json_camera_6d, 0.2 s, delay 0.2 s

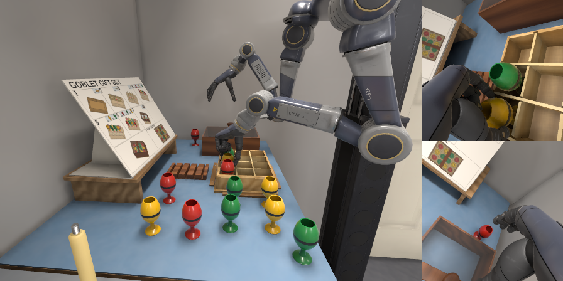R 51 -197 982, 1 95 31, -100 -2 9, 96, tips 15 -12 123, 21 106 124, 4 106 125, -13 107 122, -28 104 102. L 61 65 741, -10 97 21, 64 22 -74, 31, tips 15 -14 124, 15 -76 125, 7 -44 66, -10 -42 59, -22 -41 53. Base. Camera 364, -1 -95 -30
{"right": {"position": [0.051, -0.197, 0.982], "rotation": [-0.093, 0.307, -0.947, -0.996, -0.017, 0.092], "gripper": 0.096, "thumb": [0.015, -0.012, 0.123], "index": [0.021, 0.106, 0.124], "middle": [0.004, 0.106, 0.125], "ring": [-0.013, 0.107, 0.122], "little": [-0.028, 0.104, 0.102]}, "left": {"position": [0.061, 0.065, 0.741], "rotation": [0.764, -0.060, 0.643, 0.638, 0.225, -0.737], "gripper": 0.031, "thumb": [0.015, -0.014, 0.124], "index": [0.015, -0.076, 0.125], "middle": [0.007, -0.044, 0.066], "ring": [-0.010, -0.042, 0.059], "little": [-0.022, -0.041, 0.053]}, "base": [0.000, 0.000, 0.000]}

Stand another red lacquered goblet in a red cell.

{"right": {"position": [0.051, -0.197, 0.982], "rotation": [-0.093, 0.307, -0.947, -0.996, -0.017, 0.092], "gripper": 0.096, "thumb": [0.015, -0.012, 0.123], "index": [0.021, 0.106, 0.124], "middle": [0.004, 0.106, 0.125], "ring": [-0.013, 0.107, 0.122], "little": [-0.028, 0.104, 0.102]}, "left": {"position": [0.057, 0.018, 0.721], "rotation": [0.752, -0.064, 0.656, 0.652, 0.222, -0.725], "gripper": 0.041, "thumb": [0.015, -0.008, 0.125], "index": [0.015, -0.086, 0.125], "middle": [0.007, -0.044, 0.073], "ring": [-0.010, -0.041, 0.064], "little": [-0.021, -0.039, 0.056]}, "base": [0.000, 0.000, 0.000]}
